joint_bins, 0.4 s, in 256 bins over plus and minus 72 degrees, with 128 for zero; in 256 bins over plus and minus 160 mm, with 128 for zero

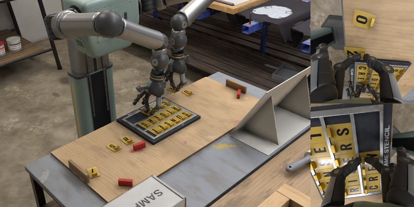R joints 107 2 -119 108 -69 14 13, 401 -34 51, -7 -19 -98, -100 3 6, 7, tips 0 -11 144, 23 87 141, 0 13 147, -23 79 145. L joints 108 40 -117 136 -67 0 4, 364 159 77, -1 -5 -100, 100 2 -1, 3, tips 0 11 144, 23 -87 141, 0 -9 146, -23 -87 141. Torso joints 755. Base. Camera 1558 -1018 987, -65 57 -51, 67 74 -3

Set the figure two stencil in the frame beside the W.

131 129 130 130 126 131 128 60 128 117 129 128 139 120 128 137 128 128 140 121 129 126 131 128 127 131 131 0 128 128 128 128 130 129 128 128 128 128 131 129 128 128 128 128
